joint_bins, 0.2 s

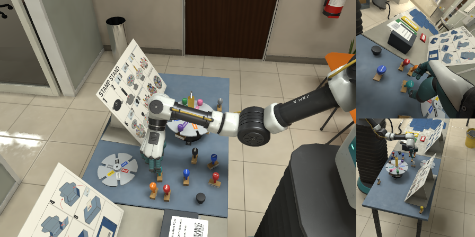R joints 36 7 66 43 -98 -81, 532 -190 91, 0 0 -100, 10 99 0, 35, tips 15 22 124, 24 72 125, 6 72 125, -10 41 66, -22 39 59. Torso joints 445. Base. Camera 371 357 888, 11 -70 -71, -99 -14 -1

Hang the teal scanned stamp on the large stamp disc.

128 127 123 126 132 124 93 128 128 128 128 128 128 128 128 128 128 128 128 128 128 128 128 128 128 128
